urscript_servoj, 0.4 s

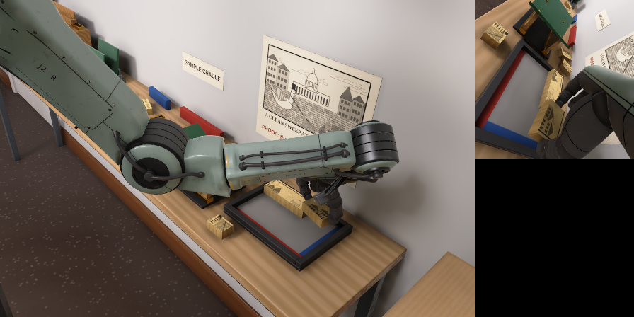R joints 73 34 69 41 -107 -116, 370 -509 81, 20 -17 -96, 66 75 0, 39, tips 19 17 149, 20 97 150, 8 54 76, -13 52 68. Torso joints 612. Base. Camera -346 -540 646, 80 25 -55, 32 -95 5
servoj([1.2699, 0.5940, 1.1965, 0.7103, -1.8757, -2.0207])
rq_move(168)
set_thumb([0.019, 0.017, 0.149])
set_index([0.020, 0.097, 0.150])
set_middle([0.008, 0.054, 0.076])
set_ring([-0.013, 0.052, 0.068])
set_torso([0.612])
set_base([0.000, 0.000, 0.0000])

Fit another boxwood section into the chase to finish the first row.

servoj([1.2434, 0.6427, 1.0989, 0.6905, -1.9589, -2.1966])
rq_move(202)
set_thumb([0.020, 0.028, 0.147])
set_index([0.021, 0.087, 0.149])
set_middle([0.008, 0.053, 0.077])
set_base([0.000, 0.000, 0.0001])
